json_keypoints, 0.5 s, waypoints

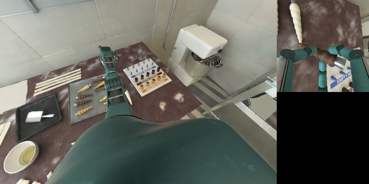R 777 -156 903, 42 -52 -74, -56 -80 24, 32, tips 0 -24 151, 21 12 151, -21 12 151. Base. Camera 89 -32 1472, 44 -24 -86, -48 -88 0
{"arm": {"points": [726.6, -94.2, 992.0, 791.8, -135.4, 896.5, 762.8, -176.8, 908.8], "thumb": [0.0, -24.1, 150.7], "index": [21.0, 12.1, 150.8], "middle": [-21.2, 12.3, 150.7]}, "base": [0.0, 0.0, 0.000]}

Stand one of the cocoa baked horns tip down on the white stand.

{"arm": {"points": [679.3, -234.5, 990.9, 719.4, -319.2, 913.7, 696.7, -340.4, 934.3], "thumb": [-1.0, -23.7, 150.6], "index": [12.6, 12.9, 147.9], "middle": [-11.1, 8.2, 146.7]}, "base": [-0.1, 0.0, 0.000]}
